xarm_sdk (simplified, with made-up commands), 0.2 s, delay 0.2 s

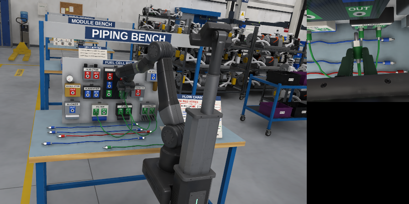R 642 136 229, 39 2 -92, 4 -100 -1, 15. Base. Camera -1044 588 753, 89 -35 -30, -34 -94 11
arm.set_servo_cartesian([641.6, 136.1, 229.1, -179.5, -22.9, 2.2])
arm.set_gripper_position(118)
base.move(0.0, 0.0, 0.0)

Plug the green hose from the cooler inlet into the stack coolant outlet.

arm.set_servo_cartesian([660.4, 130.9, 231.9, -179.9, -23.2, -0.1])
arm.set_gripper_position(3)
